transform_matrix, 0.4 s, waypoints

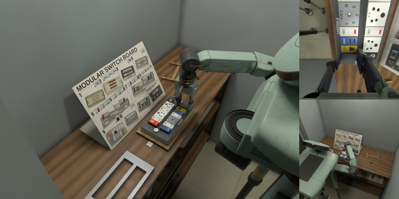R 502 -170 879, 0 -9 -100, 100 0 0, 44. Base. Camera 235 497 1566, 41 -60 -69, -82 -57 1
matrix: -0.004 1.000 0.004 0.502 0.996 0.004 -0.089 -0.170 -0.089 0.004 -0.996 0.879; gripper: 0.044
base: 0.000 0.000 0.000

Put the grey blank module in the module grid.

matrix: -0.004 1.000 0.004 0.502 0.996 0.004 -0.087 -0.170 -0.087 0.003 -0.996 0.879; gripper: 0.059
